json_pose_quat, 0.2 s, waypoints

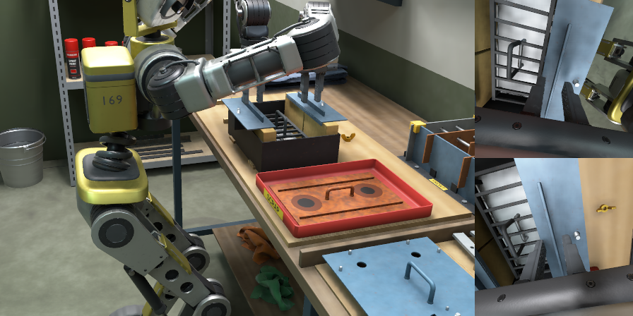R 429 -70 147, 0 0 -100, 100 1 0, 26. L 272 -70 157, 0 0 -100, -100 -1 0, 26. Base. Camera -150 -1295 601, 27 86 -43, 96 -29 2
{"right": {"position": [0.429, -0.070, 0.147], "rotation": [0.002, 0.702, 0.712, -0.001], "gripper": 0.026}, "left": {"position": [0.272, -0.070, 0.157], "rotation": [0.002, -0.711, 0.703, -0.001], "gripper": 0.026}, "base": [0.000, 0.000, 0.000]}

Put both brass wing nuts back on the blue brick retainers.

{"right": {"position": [0.435, -0.070, 0.165], "rotation": [-0.006, 0.701, 0.713, -0.002]}, "left": {"position": [0.293, -0.045, 0.169], "rotation": [0.004, -0.710, 0.704, -0.006]}, "base": [0.000, 0.000, 0.001]}
